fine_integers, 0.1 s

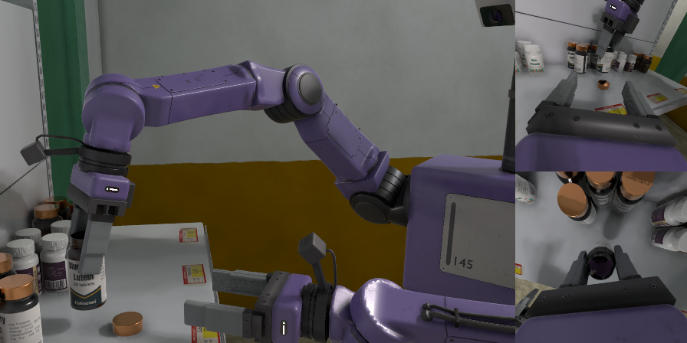R 630 -438 1204, 25 -9 -96, -31 -95 0, 47. L 576 -258 1180, 35 -94 0, -94 -35 0, 82. Camera 1013 134 1475, -79 -57 -22, -59 81 1
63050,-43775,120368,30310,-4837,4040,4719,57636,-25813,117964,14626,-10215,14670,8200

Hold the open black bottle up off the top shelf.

62031,-39850,121215,30878,-2220,4057,4000,57607,-25775,117978,14625,-10213,14677,8200
